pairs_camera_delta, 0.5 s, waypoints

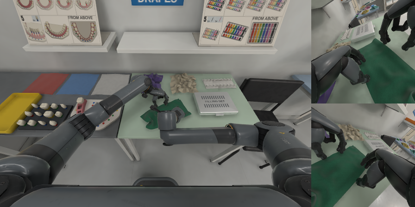R 98 83 666, -8 45 89, 76 -55 34, 44, tips 16 17 123, 26 77 124, 6 77 125, -13 40 66. L 35 4 753, 13 76 63, -93 31 -17, 45, tips 16 -16 123, 26 -78 125, 6 -78 125, -13 -40 67. Base. Head 0 52. Camera 1422, 0 -61 -79

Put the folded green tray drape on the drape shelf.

R: position x=-15 y=+15 z=+38 rotation rx=+1.4 ry=+4.3 rz=+7.9 grip=+1 thumb thumb_x=+0 thumb_y=+0 thumb_z=+0 index index_x=+0 index_y=+0 index_z=+0 middle middle_x=+0 middle_y=+0 middle_z=+0 ring ring_x=+0 ring_y=+0 ring_z=+0 | L: position x=+7 y=+19 z=+8 grip=+1 thumb thumb_x=+0 thumb_y=+0 thumb_z=+0 index index_x=+0 index_y=+0 index_z=+0 middle middle_x=+0 middle_y=+0 middle_z=+0 ring ring_x=+0 ring_y=+0 ring_z=+0 | base forward=+0 left=+0 turn_left=+0.0
